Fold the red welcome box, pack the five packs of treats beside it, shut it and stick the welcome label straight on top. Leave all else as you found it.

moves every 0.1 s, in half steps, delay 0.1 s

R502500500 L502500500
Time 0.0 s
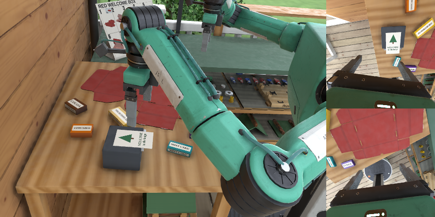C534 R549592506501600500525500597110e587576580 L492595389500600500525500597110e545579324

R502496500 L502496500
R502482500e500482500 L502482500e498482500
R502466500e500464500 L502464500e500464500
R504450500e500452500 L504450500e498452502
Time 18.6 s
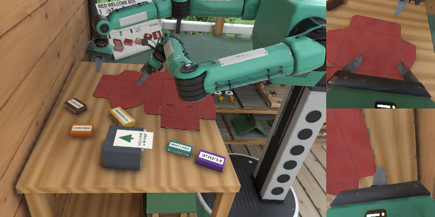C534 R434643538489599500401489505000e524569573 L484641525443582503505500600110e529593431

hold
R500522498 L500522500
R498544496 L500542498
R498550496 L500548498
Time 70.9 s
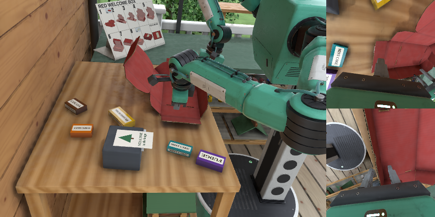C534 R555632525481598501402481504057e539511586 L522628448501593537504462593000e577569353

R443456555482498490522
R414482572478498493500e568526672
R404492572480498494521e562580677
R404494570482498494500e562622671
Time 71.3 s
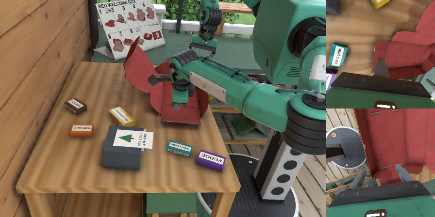C534 R543624536488599489401489505100e552516620 L522628448501593537504463593000e577569353

R412496568484498492500e560630643
R445498547490498494500e538584577
hold
R500502498500500502500
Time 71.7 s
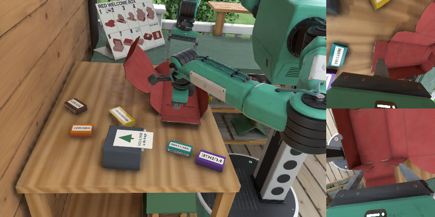C534 R528623548494598479400494504110e560534639 L522628448501593537504463593000e577569353

hold
hold
R504518496e490524500
R504534492500500502500e484542500
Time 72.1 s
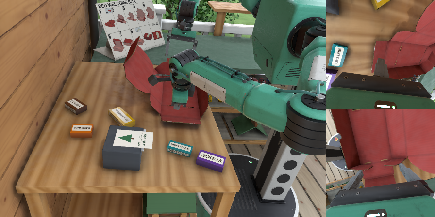C534 R528623547493598479400494505110e560535639 L522628448501593537504463593000e577569353

R504544494
R502538498
R506526498500500502500
R508520500500500504483
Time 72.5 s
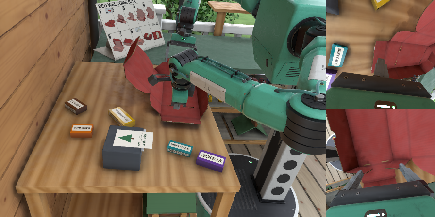C534 R528630546491597480400492505109e558540639 L522628448501593537504463593000e577569353

R510522500500500504500
R512524500500500504473 L496504504504500502500
R512524500500500502500 L465514521522494511500
R508524500500500502485 L427528540543486521500
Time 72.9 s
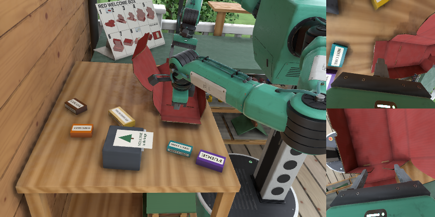C534 R529631546487597480401487505074e558541639 L521629449500592540505460592000e577571353

R510526500500500502500 L405540548555482525500
R508522500500500502486 L403542546555482523500e494554512
R508526500500500502500 L437530530536488515500e494538510
R508524500500500502488 L474512513e496512504
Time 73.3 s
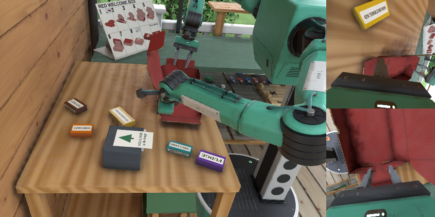C534 R531633546483596480401484505042e558543640 L502637458480570569503430572000e576580355

R508528500
R508524500500500498489
R506524500 L502502500
R500520500
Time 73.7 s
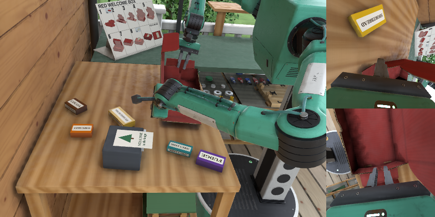C534 R532636546483596480401484505017e557545639 L501637458479569570504429571000e576580355

hold
R498518500
hold
hold
L503512528504500500500
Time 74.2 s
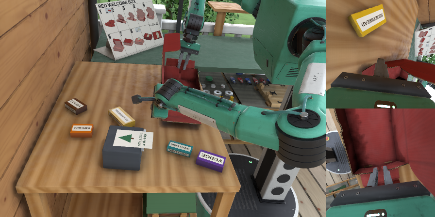C534 R532636546484597480401485505017e557545639 L501637458479569570503429571000e576580355

L505520556506500500500
L508522572506500500500
L514516564
L541510535
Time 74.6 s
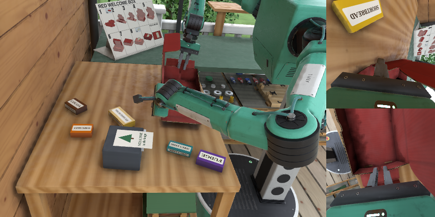C534 R532636546484597480401485505017e557544639 L502640469479566572503427568000e570584360

L570504508498500500500
L582504502486498502500
L574504518476496507500
R498518500 L561502542480492510500
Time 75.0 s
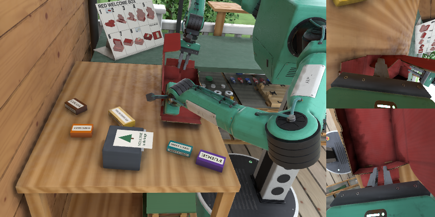C534 R532636546484597480401485505016e557545639 L516641472478570568504431573000e573583357

L548500561490490512500
L530502569494488514500e461542539
L510502572494486516500
L492500566496488516500
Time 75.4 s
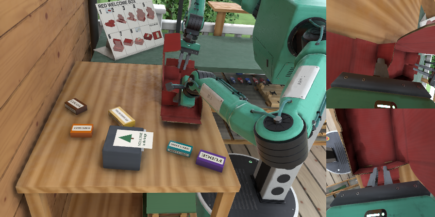C534 R532636546484597480401485505016e557544639 L524641487464573558504439579000e566591365

L477500559496490514500
L465500547
L461500537
L469500521
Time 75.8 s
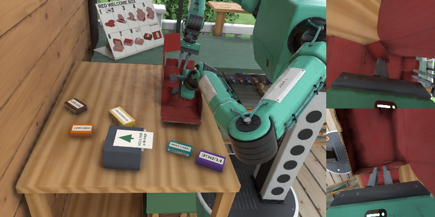C534 R532636546484597480401485505017e557544639 L518641497457572555504440580000e557597375

L488502504
L525502469502504496500e525482465
L552502437504508490500e552464435
L542502425506512484500
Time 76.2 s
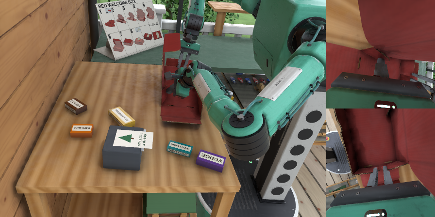C534 R532636546484597479401485505017e557544639 L520641494460572557504440580000e561594370

L512504432506516480500
L490502436507518476500
L494500434507520476500
L522494421509524472500e561470452
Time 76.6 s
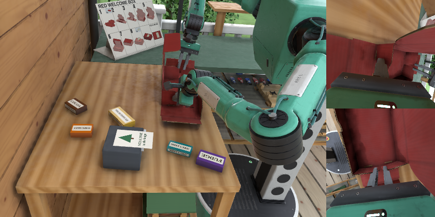C534 R532636546484597479401485505016e557544639 L522641480477574564504435576000e570582359

L558486413511528470500e583484448
L588484420509522476500e593480448
L607486439506514486500e593472454
L617496463502508492500
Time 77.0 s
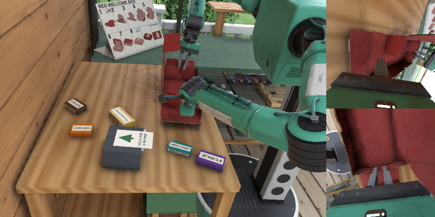C534 R532636546484597480401485505016e557545639 L538638462501571570504430571000e588577349

L614504489
L587516536
L556524571
L525520559
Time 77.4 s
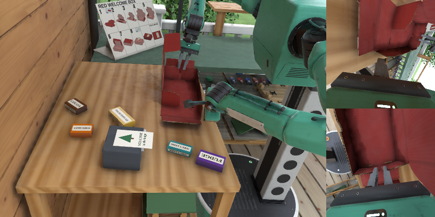C534 R532636546484597480401484505016e557545639 L555639465503571571504429571000e593578347

L509508526
hold
hold
L500502500
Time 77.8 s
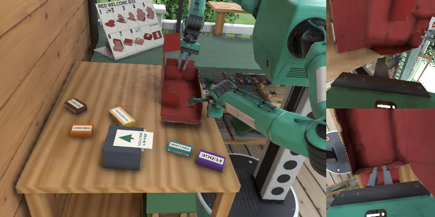C534 R532636546484597480401485505016e557545639 L557641470504571571504429571000e590580348

hold
L500504500
L498504498
hold
hold
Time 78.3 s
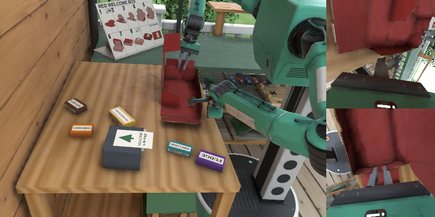C534 R532636546484597480401485505016e557545639 L557641470504571571503429571000e591580348

hold
L464502499
L430502500
L418502514e447506523
L429502532
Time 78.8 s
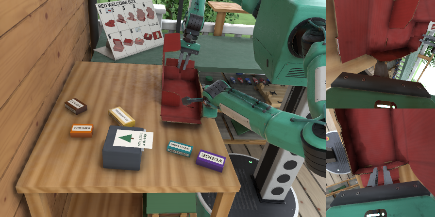C534 R532636546484597480401484505016e557545639 L548641470504571571504429571000e584581351

L443502551
L458502567
L478500571
L496500564
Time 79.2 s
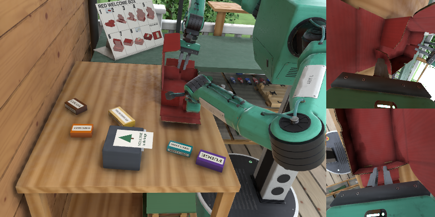C534 R532636546483597480401484505016e557545639 L536641482504571570503430571000e570585360

L516502562
L530502561
L541502547e475512525
L545502535e484510516
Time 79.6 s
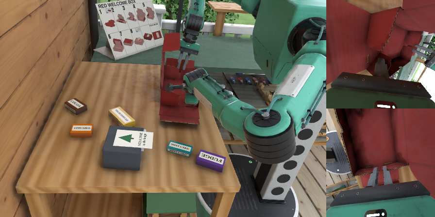C534 R532636546483596480401484505016e557545639 L540641493504571570504430571000e563589366

L534502519e494508508
Le500504500
L492502486
L471502471
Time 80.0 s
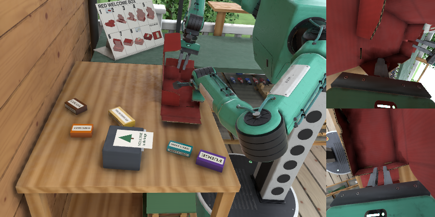C534 R532636546483596479401484505016e557545639 L545641496504571571504429571000e562589367

L457502461
L459502459
L477502453
L495502444
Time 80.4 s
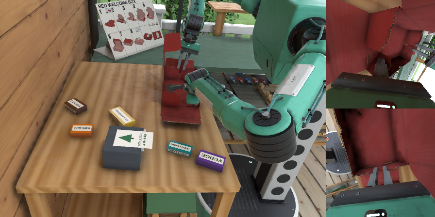C534 R532636546483596479401484505016e557545639 L538641488504571571504429571000e567586362

L505502442
L504498438
L492482424496500500500e553464461
L482466408492498500500
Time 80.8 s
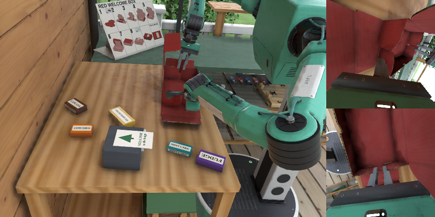C534 R532636546483596479401484505016e557545639 L537639473503571570504430571000e578581354

L473462399492496504500
L469470395492494508500
L465490395492490512500
L468514403492488514500
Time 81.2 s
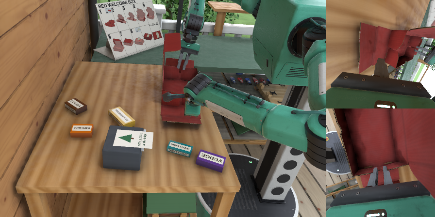C534 R532636546483596479401484505016e557545639 L532633454498575566504434575000e593573347

L478558431492490512500
L489586462492494506500
L498568488494498502500
L500528498
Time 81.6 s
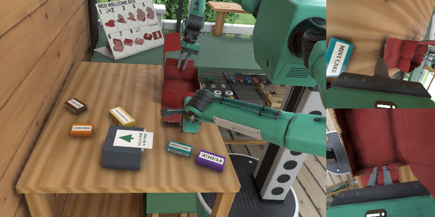C534 R532636546483596479401484505016e557545639 L528645441489578562503438578000e597575345

hold
hold
hold
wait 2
L502500502
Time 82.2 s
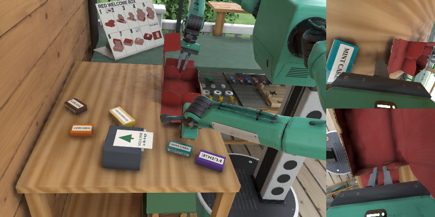C534 R532636546483596479401484505016e557545639 L528646441489578562504438579000e597575345

hold
L500500502
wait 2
L502510516502500500500e486498504
L503518532504500500500e476508509
L501512544506500500500
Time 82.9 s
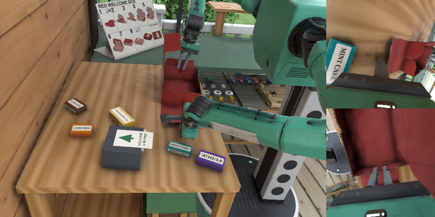C534 R532636546483596479401484505016e557545639 L528648444489577563504437578000e595575346

L503502546510500500500
L503492542516500500500
L503482538520500500520
L503450538518500500500
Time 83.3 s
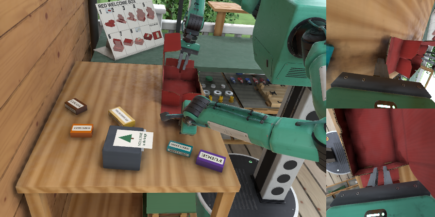C534 R532636546483596480401484505016e557545639 L528646452489570570503430571008e592578348

L503422542512500500525
L503432544508500500500
L501460538506498502512
L499480534506496504500
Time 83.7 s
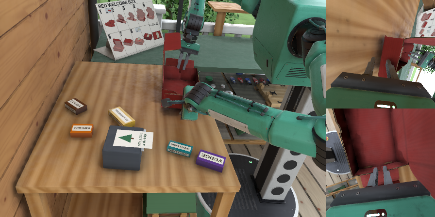C534 R532636546483596480401484505016e557545639 L529634460489566575503425566045e591577348

L497484532506496504511
L497488536506496504500
L499494538506496504510e476502511
L499498540506496502500
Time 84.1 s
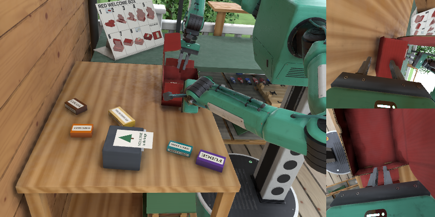C534 R532636546483596480401484505016e557545639 L528631467485562577503422563065e587578349

L499500540504496502505
L501510540506498502500
L501520536508500502500
L501524528504498502500
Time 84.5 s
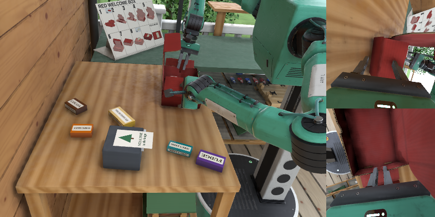C534 R532636546483596480401484505016e557545639 L528632475483558580503419559071e582581352

L498520520500494504500
L498514512
hold
hold
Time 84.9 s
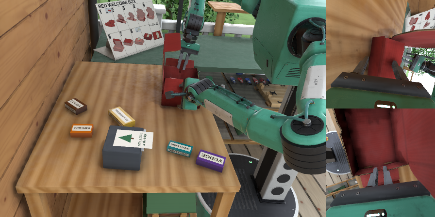C534 R532636546483596479401484505016e557545639 L528634478479557580503419558071e580582353

hold
L496500510492498500487
L494494520484498502474
L493490526478496505500
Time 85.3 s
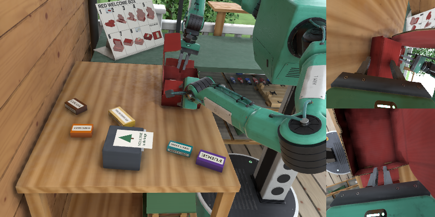C534 R532636546483596479401484505016e557545639 L527633481479561576503423563045e577582355

L493490526478496505500
L495496524476496505500
L497500522472496507500
L497502522470496507500
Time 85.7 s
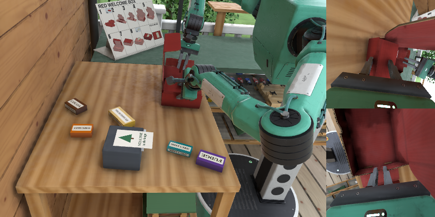C534 R532636546483596480401484505016e557545639 L526632485475572565504434575045e568583361

L496504520470496507503e441494545
L496504518470498505500
L498506516470498505500
L498508516472496507500
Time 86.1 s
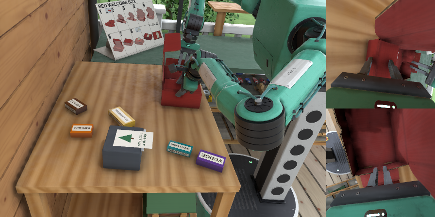C534 R532636546483596479401484505016e557545639 L526632488471583548505451587048e556582370

L498508514472498507500
L498510514472498507500
L496514512472500507500
L498518508472500507500
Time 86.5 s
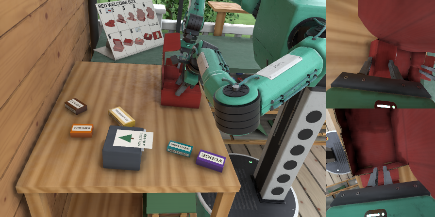C534 R532636546483596480401484505016e557545639 L525633489466589529505471595049e546580381

L496522508474500505497e461492553
L496524506478500505500e469494545
L498524504482500504500e477498537
L498528502486500502497
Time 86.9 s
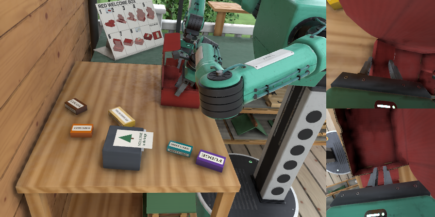C534 R532636546483596480401484505016e557545639 L524636489462592513505488599047e539578390

L498528500486500502490
L498534498486500502500
L498538498488502502500
L498530498494502502500
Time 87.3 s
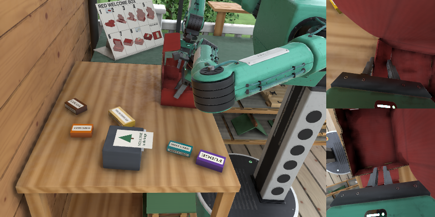C534 R532636546483596479401484505016e557544639 L524640489460591503505499600038e536579396

hold
hold
hold
L502506500
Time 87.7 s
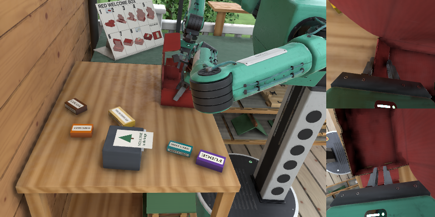C534 R532636546483596479401484505016e557544639 L523642488459591502505500600038e536579396

L502510496500500504490
L502514492500500516500
L502514490503500524486
L504514490503500528500e504512496
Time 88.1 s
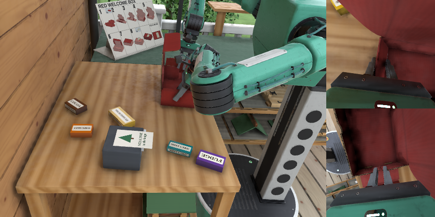C534 R532636546483596479401484505016e557544639 L523642487449586503505500600025e537581395

L504516492501500522490e502514500
L504522492
L502528496
L502536498
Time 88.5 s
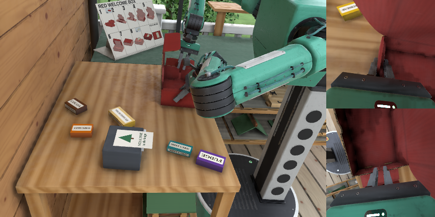C534 R532636546483596479401484505016e557545639 L523644486440580503505500600018e537583395

L502538498
L502540498
L502542498
hold
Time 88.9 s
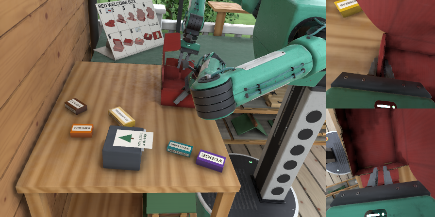C534 R532636546483596479401484505016e557545639 L524646486443582502504500600018e538584395

L498534498
hold
hold
L496520498
L496510498
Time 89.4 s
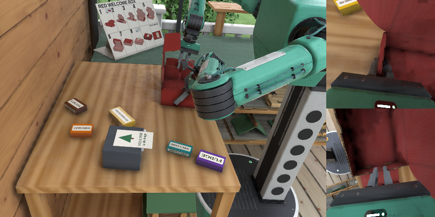C534 R532636546483596479401484505016e557545639 L524646486444583502504500600017e538584395

L496502498e500498498
L496498498502502508491
hold
L498502496
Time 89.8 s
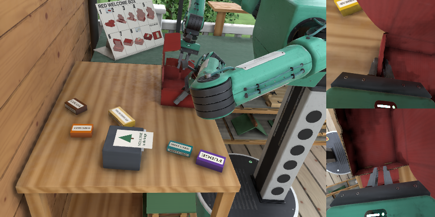C534 R532636546483596479401484505016e557545639 L524645486444582502504500600014e538583395

hold
L498506498500502506495
L498514500
L498524500
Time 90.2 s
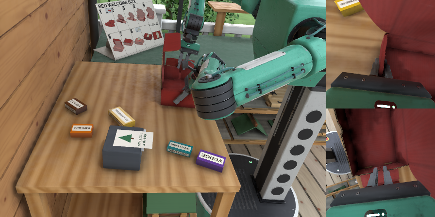C534 R532636546483596479401484505016e557545639 L524645485443582503505500600010e538583394

L498532500
L498540500
L498542500
hold
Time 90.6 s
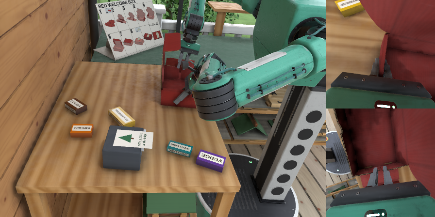C534 R532636546483596479401484505016e557545639 L524646485443582503504500600010e538584394

hold
hold
hold
L498540502
